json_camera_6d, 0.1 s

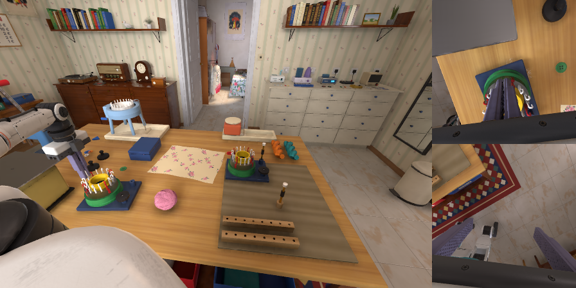R 434 169 85, 0 85 52, 70 38 -61, 128. L -518 121 679, 0 85 52, 18 -52 84, 3. Base. Head 46 32. Camera 572, 0 -85 -52
{"right": {"position": [0.434, 0.169, 0.085], "rotation": [0.716, -0.365, 0.595, 0.698, 0.376, -0.610], "gripper": 0.128}, "left": {"position": [-0.518, 0.121, 0.679], "rotation": [-0.984, -0.092, 0.155, 0.180, -0.515, 0.838], "gripper": 0.003}, "base": [0.000, 0.000, 0.000], "head": [0.798, 0.551]}

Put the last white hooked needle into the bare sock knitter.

{"right": {"position": [0.435, 0.169, 0.085], "rotation": [0.716, -0.365, 0.595, 0.698, 0.376, -0.610], "gripper": 0.128}, "left": {"position": [-0.518, 0.125, 0.681], "rotation": [-0.984, -0.092, 0.155, 0.180, -0.515, 0.838], "gripper": 0.000}, "base": [0.000, 0.000, 0.000], "head": [0.796, 0.553]}
